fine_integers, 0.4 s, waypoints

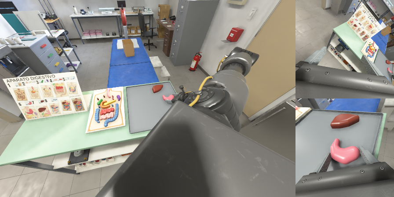R 310 -611 863, 79 -8 -61, -10 -99 0, 87. L 375 432 1214, 72 -30 -63, -13 -95 29, 110. Base. Head -50 49. Camera 100 -60 1487, 42 -51 -75, -77 -64 0
30979,-61078,86288,27778,-1382,13596,8685,37526,43175,121365,25767,-86,11319,11000,0,0,0,-8750,8487

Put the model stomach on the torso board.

31493,-60664,89614,27827,-1264,13605,7689,37538,43189,121358,25767,-85,11319,11000,2,-9,-2,-8748,8486
